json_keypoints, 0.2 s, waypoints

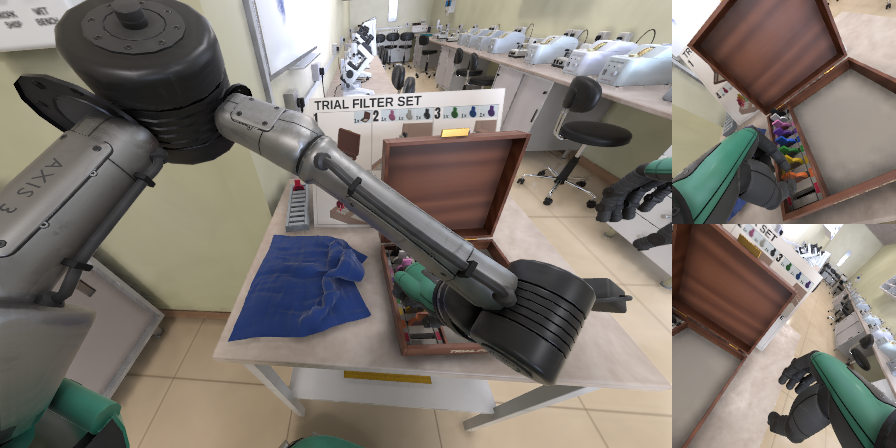R 519 -295 180, 1 1 -100, 97 25 1, 40, tips 15 19 124, 21 74 125, 4 74 125, -12 75 122, -28 77 109. L 382 -42 64, -3 3 -100, -92 -40 2, 4, tips 15 -31 124, 16 -58 125, 6 -43 73, -10 -40 64, -22 -40 58. Base. Head 17 31. Camera 179 26 425, 70 25 -67, 28 -96 -6
{"right": {"points": [517.4, -295.2, 300.1, 489.6, -302.0, 179.8, 547.9, -287.2, 180.5], "thumb": [15.2, 19.1, 124.1], "index": [21.0, 74.1, 125.2], "middle": [4.1, 74.3, 125.1], "ring": [-12.4, 75.0, 121.7], "little": [-27.6, 76.9, 109.4]}, "left": {"points": [385.1, -45.0, 183.9, 370.6, -46.9, 64.2, 393.0, -37.0, 63.8], "thumb": [14.6, -31.4, 124.4], "index": [16.0, -58.5, 125.4], "middle": [6.3, -43.4, 73.0], "ring": [-10.3, -40.3, 64.1], "little": [-22.0, -40.1, 57.6]}, "base": [0.0, 0.0, 0.000], "head": [0.294, 0.534]}

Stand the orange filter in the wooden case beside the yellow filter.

{"right": {"points": [517.5, -295.1, 300.1, 489.6, -301.8, 179.7, 548.0, -287.1, 180.5], "thumb": [15.3, 18.7, 124.1], "index": [20.9, 74.0, 125.3], "middle": [4.1, 74.5, 125.2], "ring": [-12.4, 74.8, 121.7], "little": [-27.6, 76.8, 109.4]}, "left": {"points": [385.4, -45.1, 192.6, 371.8, -46.6, 72.8, 392.3, -37.6, 72.5], "thumb": [15.2, -33.5, 124.3], "index": [15.8, -60.2, 125.7], "middle": [6.3, -43.3, 73.4], "ring": [-10.3, -40.6, 65.4], "little": [-21.0, -40.1, 58.5]}, "base": [-0.1, 0.0, 0.000], "head": [0.292, 0.535]}
